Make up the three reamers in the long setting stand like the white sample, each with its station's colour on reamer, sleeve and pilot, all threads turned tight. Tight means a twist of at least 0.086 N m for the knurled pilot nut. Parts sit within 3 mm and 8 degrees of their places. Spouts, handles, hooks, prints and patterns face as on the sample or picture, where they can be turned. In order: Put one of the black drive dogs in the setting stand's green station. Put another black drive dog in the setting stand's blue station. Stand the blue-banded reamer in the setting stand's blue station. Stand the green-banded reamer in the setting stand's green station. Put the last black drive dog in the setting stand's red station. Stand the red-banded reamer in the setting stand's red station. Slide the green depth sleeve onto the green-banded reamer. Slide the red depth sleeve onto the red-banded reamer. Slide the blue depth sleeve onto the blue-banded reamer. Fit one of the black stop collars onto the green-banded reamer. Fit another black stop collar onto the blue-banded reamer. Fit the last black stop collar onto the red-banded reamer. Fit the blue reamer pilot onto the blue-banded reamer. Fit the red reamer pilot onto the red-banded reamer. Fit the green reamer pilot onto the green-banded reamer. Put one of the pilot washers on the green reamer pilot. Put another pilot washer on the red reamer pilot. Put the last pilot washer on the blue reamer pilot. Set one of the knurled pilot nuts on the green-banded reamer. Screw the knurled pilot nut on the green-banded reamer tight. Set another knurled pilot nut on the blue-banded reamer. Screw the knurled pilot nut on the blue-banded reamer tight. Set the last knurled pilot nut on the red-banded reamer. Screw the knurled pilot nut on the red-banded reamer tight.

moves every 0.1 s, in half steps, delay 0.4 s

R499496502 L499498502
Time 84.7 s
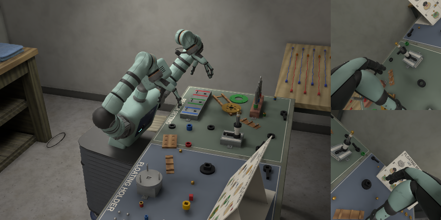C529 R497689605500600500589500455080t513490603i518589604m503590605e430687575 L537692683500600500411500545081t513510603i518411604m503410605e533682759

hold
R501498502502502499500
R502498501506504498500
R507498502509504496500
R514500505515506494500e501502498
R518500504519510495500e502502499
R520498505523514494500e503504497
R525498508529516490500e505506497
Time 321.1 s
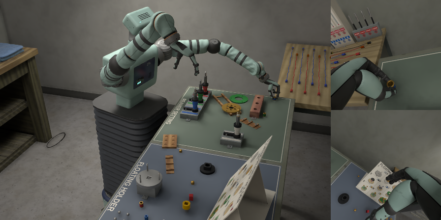C529 R514645591500600500583500444080t513490603i518589604m503590605e444651622 L650758743505591458401500488004t513474604i513451605m506463556e563693792

L496404501e493456504
L496404501
L496404499500502500500
L493406498
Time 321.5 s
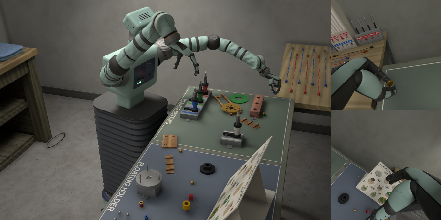C529 R514645591500600500583500444080t513490603i518589604m503590605e444651622 L650744743505591458401500488004t513474604i513451605m506463555e562685796

L487406497500504500500
L464412491500514500500
L440422483500524500500
L421448475500532500500
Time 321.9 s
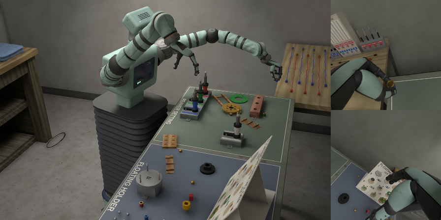C529 R514645591500600500583500444080t513490603i518589604m503590605e444650622 L650723743505591458401500489004t513474604i513451605m506463553e560676797

L410474472500536500500
L407488471498538501500e479486539
L407496469498538501500e482492534
L407500469501538502500
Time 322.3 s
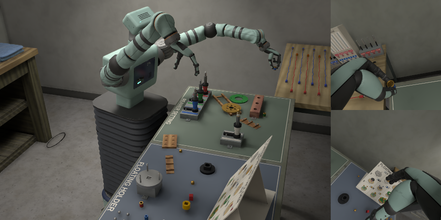C529 R514645591500600500583500444080t513490603i518589604m503590605e444650622 L643708741501591458400500498004t513474604i513451605m506463553e557671802

L405498469501538502500
L405498469501538502500
L407498469499538502500
L407500469499538502500
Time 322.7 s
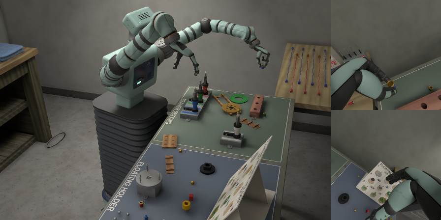C529 R514645591500600500583500444080t513490603i518589604m503590605e444650622 L621705734489591459404501528004t513474604i513451605m506463553e551668813

L407500469501538502500
L405498469501538502500
L405498469499538502500
L407500469499538502500
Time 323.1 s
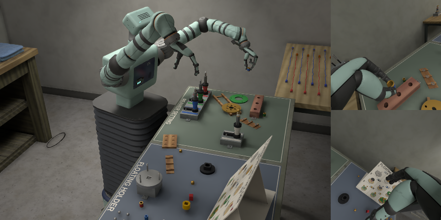C529 R514645591500600500583500444080t513490603i518589604m503590605e444651622 L601704727478591464416501554004t513474604i513451605m506463553e549668817

L407500469501538502500e507494486
L407498469500538500500
L405498467500538500500
L405500467501538502500
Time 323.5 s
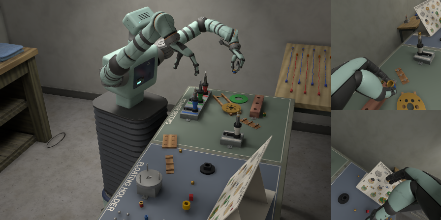C529 R514645591500600500583500444080t513490603i518589604m503590605e444651622 L581704720469591472434500575004t513474604i513451605m506463553e549668818

L406498467499538502500
L407498469499538502500
L407500469501538502500
L409498470501536502500e519496454
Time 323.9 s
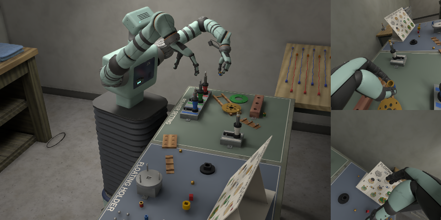C529 R514645591500600500583500444080t513490603i518589604m503590605e444650622 L561705714463591482457500590004t513474604i513451605m506463553e550667814

L419502474499532502500e516496450
L444522482498522501500
L469538492500512500500
L485528500
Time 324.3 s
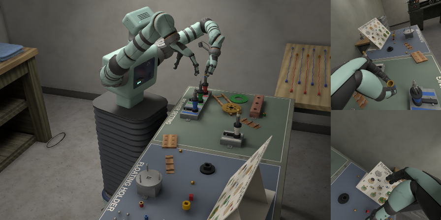C529 R514645591500600500583500444080t513490603i518589604m503590605e444650622 L543705708459591492481500598004t513474604i513451605m506463553e554667808

hold
L499500502
L498498501
hold
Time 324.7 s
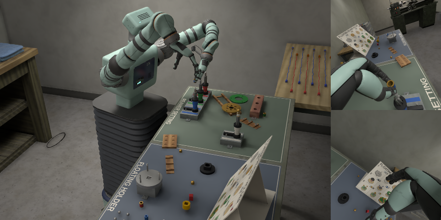C529 R514645590500600500583500444080t513490603i518589604m503590605e444651622 L531710703458591500499500600004t513474604i513451605m506463553e557668800

L499502498
L501506498
L503510497
L503512497
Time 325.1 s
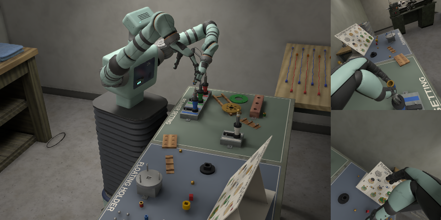C529 R514645591500600500583500444080t513490603i518589604m503590605e444651622 L530711703458591499499500600004t513474604i513451605m506463553e557668800

L501514498
L498514501
L499516502
L499518502
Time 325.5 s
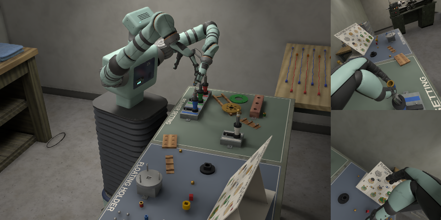C529 R514645590500600500583500444080t513490603i518589604m503590605e444651622 L531713702458591500499500600004t513474604i513451605m506463553e558669799

L499520502
L498520501
L496514501
L496508501
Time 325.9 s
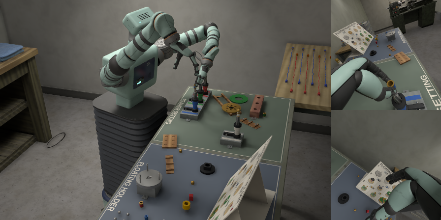C529 R514645590500600500583500444080t513490603i518589604m503590605e444651622 L532717702458591499499500600004t513474604i513451605m506463553e558671798

L499504502
hold
hold
hold
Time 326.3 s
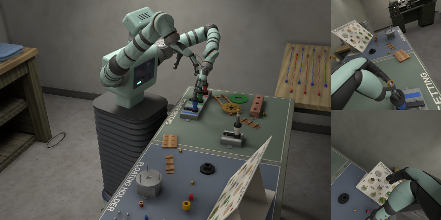C529 R514645590500600500583500444080t513490603i518589604m503590605e444651622 L531721702458591499499500600004t513474604i513451605m506463553e559673798

hold
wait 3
Rm500499500
Ri498500500m500487500
Ri497500500m500460488
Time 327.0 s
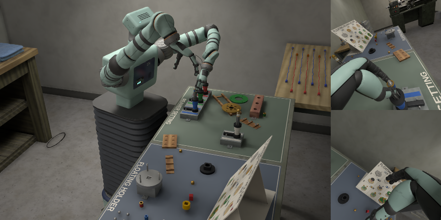C529 R514645590500600500583500444080t513490603i518589604m503590605e444651622 L531722702458591499499500600004t513474604i513451605m506463553e559673798

Ri496500500m501453471
Ri497500500m502463460
Ri498500500m502483468
hold
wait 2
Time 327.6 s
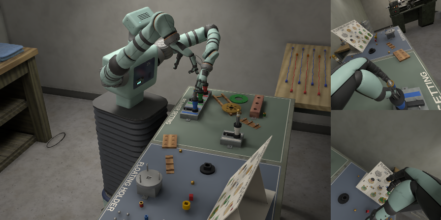C529 R514645590500600500583500444069t513490603i515589604m503554595e444651622 L531722702458591499499500600004t513474604i513451605m506463553e559673798

Rm500500499 Lt501495499i501504499
Lt499500500i500501500
Lt500501500i500499500
Lt500502500i500498500
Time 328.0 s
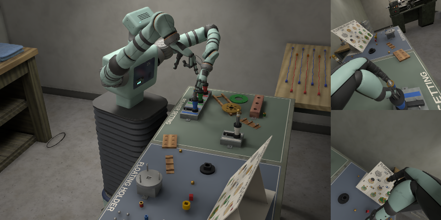C529 R514645590500600500583500444061t513489603i513589604m505537563e444651622 L531722702458591499499500600005t513474604i513451605m506463553e559673798

Lt500502500i500498500
Lt500503500i500497500
Lt500508500i499491500m500500502
Lt500506500m500501506
Li500493500
Lm500500505
Lt500501500m499500504
Li500499500
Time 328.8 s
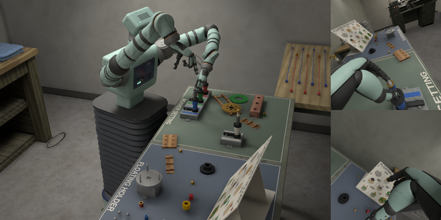C529 R514645590500600500583500444061t513489603i513589604m505537563e444651622 L531722702458591499499500600016t513481605i513442605m506463555e559673798

L499488502
L499472502
L501454504
L504442507499496498500
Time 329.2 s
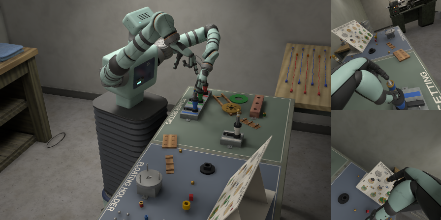C529 R514645590500600500583500444061t513489603i513589604m505537563e444651622 L531722702458591499499500600019t513483605i513439605m505464561e559673798

L517442518500488494500
L536454534500480492500
L550464547501472487500
L555466554502468485500
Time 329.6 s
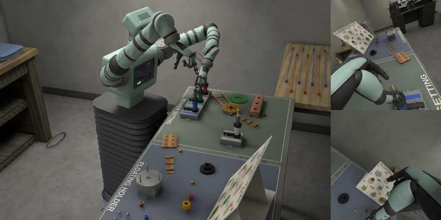C529 R514645590500600500583500444061t513489603i513589604m505537563e444651622 L532713703458591499497500600019t513483605i513438605m505464562e557670800

L558464555504466484500
L557466553507466486500
L559466551507466486500
L559464551507466486500
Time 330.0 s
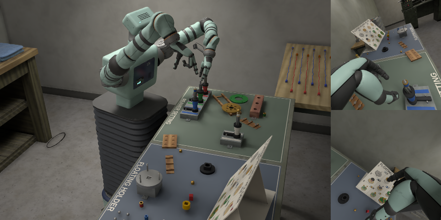C529 R514645590500600500583500444061t513489603i513589604m505537563e444651622 L541706710466594493481500598019t513483605i513438605m505464562e553666808

L557466553509466485500
L557466553509466485500
L559464551509466487500
L559464551511468487500
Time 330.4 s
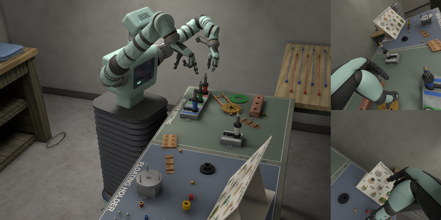C529 R514645591500600500583500444061t513489603i513589604m505537563e444651622 L556698723480597489453500588019t513483605i513438605m505464562e544664822

L558466549511468487500
L558466549512466489500e496490499
L550470543512470491500
L535478530511478493500
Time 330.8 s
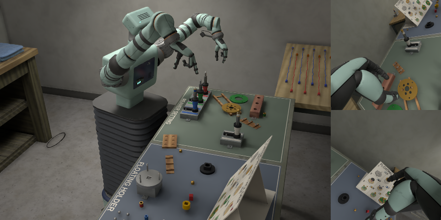C529 R514645591500600500583500444061t513489603i513589604m505537563e444651622 L570691735492599492432500574019t513483605i513438605m505464562e540664826

L519486518505488497500
L506492507501496498500
hold
hold
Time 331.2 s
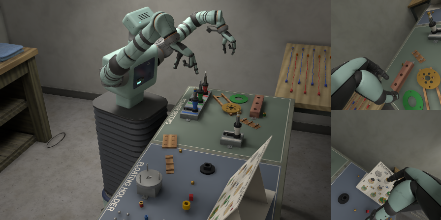C529 R514645591500600500583500444061t513489603i513589604m505537563e444651622 L580686743499600498419500559019t513483605i513438605m505464562e539662826

hold
hold
hold
hold
hold
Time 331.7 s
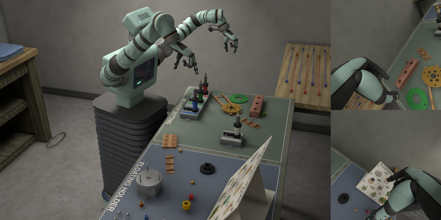C529 R514645591500600500583500444061t513489603i513589604m505537563e444651622 L582685745500600499417500556019t513483605i513438605m505464562e539662826

B500497500
B500488500
L495496497 B499476500
B499464499
B499453499
B498445499
B498440499
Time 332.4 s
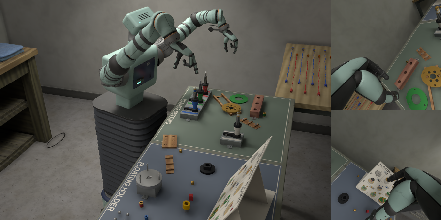C529 R514644590499600499583500444061t513489603i513589604m505537563e441651618 L581685744499600499417500556019t513483605i513438605m505464562e536662822

B498438499
B498438500
B498440500
B499446499
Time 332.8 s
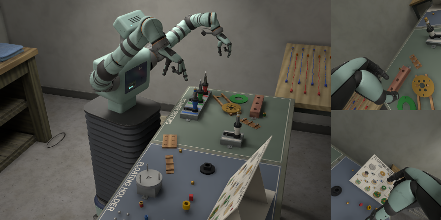C529 R499645570500600500582500443061t513489603i513589604m505537563e427651599 L567685724500600500417500556019t513483605i513438605m505464562e523662802

B499454499
B499464499
L504500509500500500500 B499476500
B499488500
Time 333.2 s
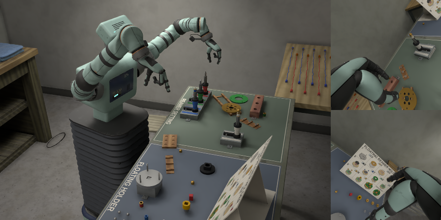C529 R485645551500600500582500443061t513489603i513589604m505537563e415651583 L553685705500600500417500556019t513483605i513438605m505464562e511662786

hold
hold
hold
hold
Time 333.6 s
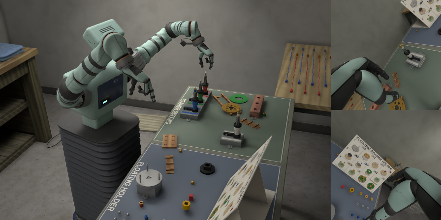C529 R474646536500600500582500443061t513489603i513589604m505537563e405650569 L543684689500600500417500556019t513483605i513438605m505464562e501662772

hold
hold
hold
hold
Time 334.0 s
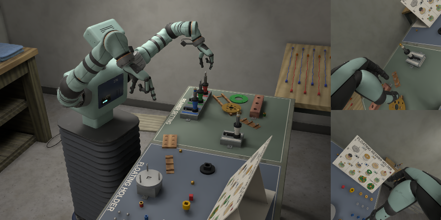C529 R475645538500600500582500443061t513489603i513589604m505537563e405651569 L544685692500600500417500556019t513483605i513438605m505464562e501662772

L499498504
Rt500501500i500499500
R496510499500498500500t500506501i500494501
R493528498500494500500t500512501i500489501
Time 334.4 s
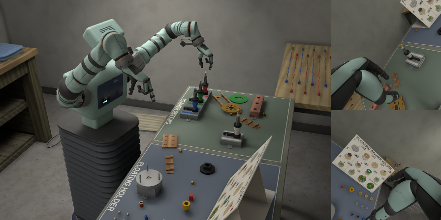C529 R474645537500600500582500443061t513489603i513589604m505537563e405651569 L543685690500600500418500557019t513483605i513438605m505464562e501662772

R492554494500490500500t500515501i500485501
R492580492500484500500t500513500i500486500
R489596490502482499500t500512500i500487500
R489602490502480499500t500513500i500488500
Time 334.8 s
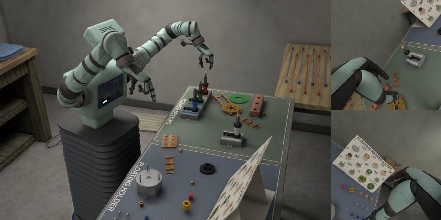C529 R475647537500600500583500444055t513493604i513585605m505537563e403653567 L544685691500600500417500557019t513483605i513438605m505464562e501662772

R492600492502480499500t500507500i500495500
R492600492502480499500t500499500i499500500
R492600492500480500500t500502500i500498500
R492600492500480500500t500503500
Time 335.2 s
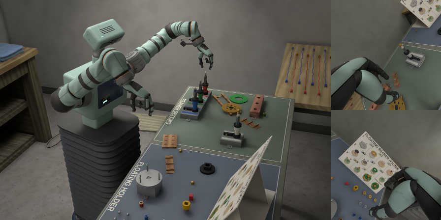C529 R474663535499600499588500453033t513507604i513570605m505537563e396662561 L543685691500600500417500557019t513483605i513438605m505464562e501662772

R492600492502480499500i500497500
R492600492502480499500t500508499i500491499m500500499
R492600492500480500500t499500500i499500500
R492600492500482500500t499500500i500501500m499500500
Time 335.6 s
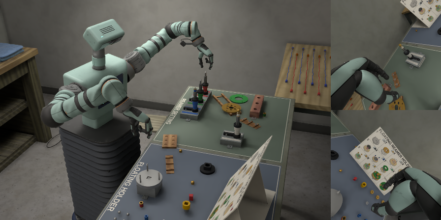C529 R472688533500600499595500469024t513513605i513564605m505537563e385677555 L543685691500600500417500557019t513483605i513438605m505464562e501662772

R492600492500482500500t500498500m500500501
R492602492500480500500
R492600492500480500500e496544501
R492598492500482500500
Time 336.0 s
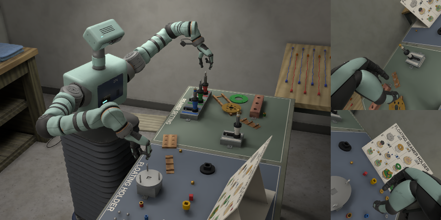C529 R471711531500600500599500483017t513518604i513559605m505537562e379687554 L543685691500600500417500557019t513483605i513438605m505464562e501662772

R493578496500484500500
R495554497500490500500
R498526499500494500500
hold
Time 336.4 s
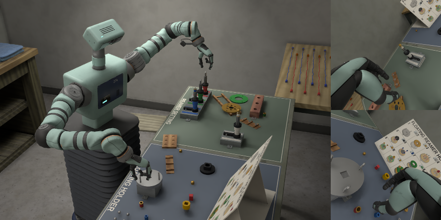C529 R469731529500600500600500496019t513517604i513562605m505537563e378695554 L543685691500600500417500556019t513483605i513438605m505464562e501662772

hold
hold
hold
hold
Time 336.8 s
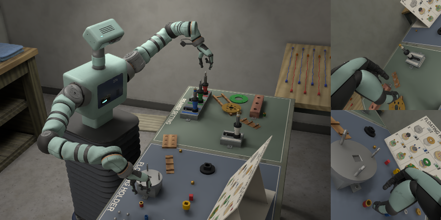C529 R469745528500600500600500505020t513517604i513562605m505537563e379702554 L543685691500600500417500557019t513483605i513438605m505464562e501662772

R498498501
hold
R498496501
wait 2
R496508501
R494522500
R494534500
R493538498
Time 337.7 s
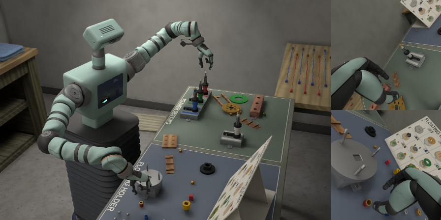C529 R468745528500600500600500505020t513517604i513562605m505537563e379702554 L543685691500600500417500557019t513483605i513438605m505464562e501662772

R494538500
R498532501
R499524502
R499514502
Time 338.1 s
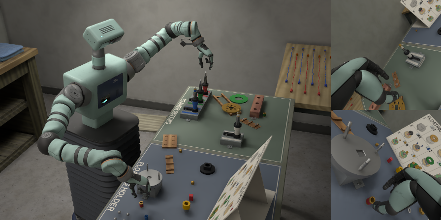C529 R468749527500600500600500505020t513517604i513562605m505537563e379704554 L543685691500600500417500556019t513483605i513438605m505464562e501662772

R499506502
hold
hold
Rt500503500i500498500
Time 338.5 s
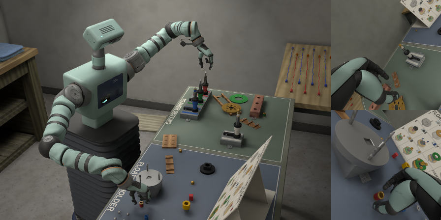C529 R467757527499600500600501505020t513517604i513562605m505537563e379708555 L543685691500600500417500556019t513483605i513438605m505464562e501662772

Rt500505500i500495500
hold
Rt500504500i500495500
Rt500503500i500495500
Rt500503500i500495500
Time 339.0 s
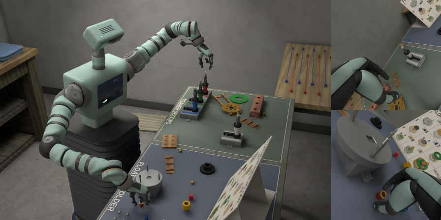C529 R467758527500600500600500505017t513519604i513560605m505537563e379708555 L543685691500600500417500556019t513483605i513438605m505464562e501662772

Rt500504500i500495500
Ri500495500
Rt500504500i501495500
Rt499499500i500497500
